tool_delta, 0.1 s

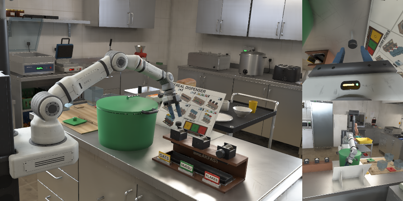R 174 514 1699, 31 90 -30, 70 0 72, 50. Base. Camera 641, 1 25 97, 100 -5 0

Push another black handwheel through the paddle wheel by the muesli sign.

R500500518501501500500 B500500500
